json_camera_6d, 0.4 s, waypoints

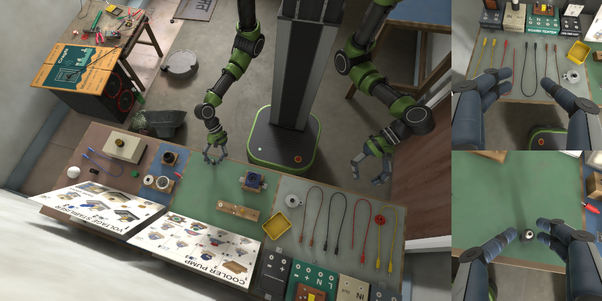R -57 47 1164, -17 90 41, -98 -13 -11, 28, tips 0 -23 146, 12 22 147, -12 22 146. L 480 94 865, -14 90 40, -94 -25 23, 40, tips 0 29 145, 12 -28 146, -12 -28 146. Base. Camera 1912, -12 -39 -91
{"right": {"position": [-0.057, 0.047, 1.164], "rotation": [0.048, 0.424, -0.905, -0.985, -0.132, -0.114], "gripper": 0.028, "thumb": [0.000, -0.023, 0.146], "index": [0.012, 0.022, 0.147], "middle": [-0.012, 0.022, 0.146]}, "left": {"position": [0.480, 0.094, 0.865], "rotation": [-0.314, 0.345, -0.885, -0.939, -0.254, 0.234], "gripper": 0.040, "thumb": [0.000, 0.029, 0.145], "index": [0.012, -0.028, 0.146], "middle": [-0.012, -0.028, 0.146]}, "base": [0.000, 0.000, 0.000]}

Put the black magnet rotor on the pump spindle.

{"right": {"position": [-0.057, 0.047, 1.164], "rotation": [0.047, 0.424, -0.904, -0.985, -0.132, -0.113], "gripper": 0.016, "thumb": [0.000, -0.016, 0.146], "index": [0.012, 0.016, 0.147], "middle": [-0.012, 0.016, 0.146]}, "left": {"position": [0.480, 0.094, 0.865], "rotation": [-0.314, 0.344, -0.885, -0.938, -0.254, 0.234], "gripper": 0.040, "thumb": [0.000, 0.029, 0.145], "index": [0.012, -0.028, 0.146], "middle": [-0.012, -0.028, 0.146]}, "base": [0.000, 0.000, 0.000]}
